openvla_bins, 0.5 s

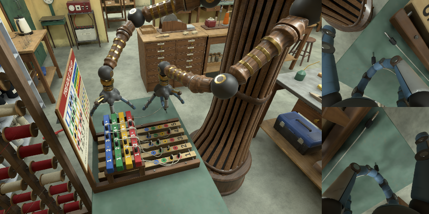R -308 36 1203, -1 79 61, -28 -59 76, 0, tips 0 -7 165, 137 0 165, 0 7 165, -137 0 164. L 19 -4 1262, -1 79 62, 26 60 -76, 0, tips 0 7 164, 136 0 165, 0 -8 164, -134 0 168. Base. Camera 853, -1 -77 -63

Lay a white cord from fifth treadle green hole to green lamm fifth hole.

150 60 95 130 73 103 0 128 128 128 118 128 134 128 128 128 138 128 134 132 79 119 130 73 102 0 128 128 128 120 128 133 128 128 128 134 128 132 128 128 128
